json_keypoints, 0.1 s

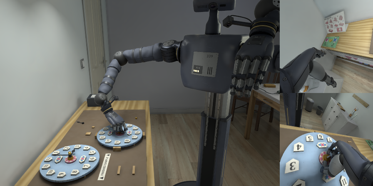R 363 -367 44, -7 0 -100, -6 100 0, 15, tips 19 26 107, 17 67 108, 7 45 64, -10 43 56, -22 42 51. L 475 268 456, 0 0 -100, -100 0 0, 96, tips 15 12 123, 21 -106 124, 4 -106 125, -12 -107 122, -28 -104 102. Base. Camera 1041 403 607, -71 -64 -30, -66 75 -2
{"right": {"points": [371.5, -366.8, 163.6, 363.7, -384.6, 43.8, 361.6, -349.4, 43.9], "thumb": [18.6, 25.7, 106.5], "index": [17.2, 67.3, 108.4], "middle": [6.6, 44.6, 63.5], "ring": [-10.0, 42.8, 56.1], "little": [-22.0, 41.5, 51.5]}, "left": {"points": [474.9, 267.6, 576.1, 417.0, 267.7, 456.1, 533.0, 267.6, 456.1], "thumb": [15.1, 12.0, 123.1], "index": [21.1, -105.7, 124.2], "middle": [4.0, -106.2, 125.3], "ring": [-12.5, -106.9, 121.5], "little": [-28.1, -104.4, 102.2]}, "base": [0.0, 0.0, 0.000]}

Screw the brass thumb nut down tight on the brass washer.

{"right": {"points": [370.2, -360.6, 163.4, 370.7, -380.6, 43.8, 353.2, -350.7, 43.7], "thumb": [17.7, 26.1, 106.1], "index": [17.4, 68.2, 107.6], "middle": [6.6, 42.6, 70.5], "ring": [-10.0, 40.8, 63.1], "little": [-21.0, 39.5, 56.5]}, "left": {"points": [475.5, 268.1, 575.8, 417.5, 268.1, 455.8, 533.5, 268.1, 455.8]}}
